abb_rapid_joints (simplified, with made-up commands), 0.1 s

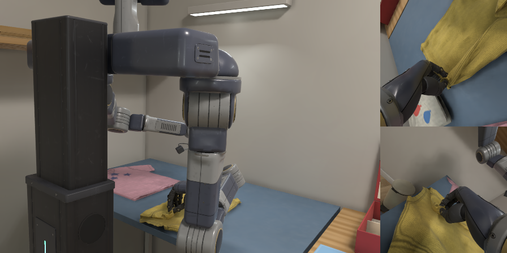R joints -35 4 16 93 59 -89 -84, 308 69 35, -6 40 -91, -24 88 41, 0, tips 15 47 121, 21 59 126, 3 55 125, -13 50 122, -27 52 110. L joints 31 68 -90 65 78 -65 -57, 559 158 29, 12 38 -92, -7 92 38, 0, tips 17 -49 120, 28 -57 126, 3 -53 125, -13 -49 121, -28 -51 109. Torso joints 582. Base. Camera -479 -601 484, 78 61 -16, 62 -78 4
T_ROB_R: MoveAbsJ [-34.6,4.2,16.3,93.2,59.4,-88.5,-84.0], v10, fine, tool0;
T_ROB_R: g_MoveTo 0.0;
T_ROB_R: Set_thumb [15.4,46.8,121.1];
T_ROB_R: Set_index [21.3,58.9,126.3];
T_ROB_R: Set_middle [3.3,55.5,125.5];
T_ROB_R: Set_ring [-12.7,50.2,121.8];
T_ROB_R: Set_little [-27.5,52.1,109.5];
T_ROB_L: MoveAbsJ [31.3,67.7,-90.4,64.9,77.5,-65.3,-57.1], v10, fine, tool0;
T_ROB_L: g_MoveTo 0.0;
T_ROB_L: Set_thumb [17.2,-49.5,120.5];
T_ROB_L: Set_index [28.1,-56.6,125.9];
T_ROB_L: Set_middle [2.5,-53.4,124.8];
T_ROB_L: Set_ring [-12.6,-48.9,121.5];
T_ROB_L: Set_little [-27.9,-51.0,109.2];
Set_torso [581.8];
Set_base [0.0,0.0,0.0];

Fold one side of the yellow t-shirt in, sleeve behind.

T_ROB_R: MoveAbsJ [-34.3,4.1,16.3,91.6,59.5,-88.4,-85.6], v80, fine, tool0;
T_ROB_R: Set_thumb [16.8,53.8,118.7];
T_ROB_R: Set_index [20.2,47.0,122.1];
T_ROB_R: Set_middle [4.5,51.1,123.0];
T_ROB_R: Set_ring [-12.7,50.7,121.8];
T_ROB_R: Set_little [-27.0,52.7,109.5];
T_ROB_L: MoveAbsJ [31.0,67.3,-90.6,64.4,77.2,-65.0,-57.1], v40, fine, tool0;
T_ROB_L: Set_thumb [19.7,-72.1,106.9];
T_ROB_L: Set_index [19.6,-37.1,117.0];
T_ROB_L: Set_middle [4.4,-45.2,120.3];
T_ROB_L: Set_ring [-12.6,-48.8,121.5];
